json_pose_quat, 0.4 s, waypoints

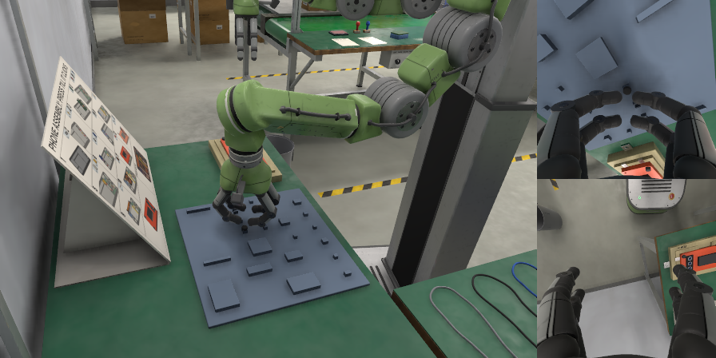R 472 -241 213, 0 0 -100, 0 100 0, 126, tips 18 -74 147, 18 74 147, -18 74 147, -18 -74 147. L 502 293 22, -4 -12 -99, 96 -28 0, 12, tips 18 14 131, 18 -13 131, -18 -14 131, -18 13 130. Camera 558 938 537, -12 -83 -54, -99 12 5
{"right": {"position": [0.472, -0.241, 0.213], "rotation": [0.001, 0.000, -1.000, 0.000], "gripper": 0.126, "thumb": [0.018, -0.074, 0.147], "index": [0.018, 0.074, 0.147], "middle": [-0.018, 0.074, 0.147], "ring": [-0.018, -0.074, 0.147]}, "left": {"position": [0.502, 0.293, 0.022], "rotation": [0.036, 0.800, 0.598, -0.049], "gripper": 0.012, "thumb": [0.018, 0.014, 0.131], "index": [0.018, -0.013, 0.131], "middle": [-0.018, -0.014, 0.131], "ring": [-0.018, 0.013, 0.130]}}

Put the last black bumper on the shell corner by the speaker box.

{"right": {"position": [0.472, -0.240, 0.213]}, "left": {"position": [0.503, 0.293, 0.011], "gripper": 0.011, "index": [0.018, -0.013, 0.130]}}
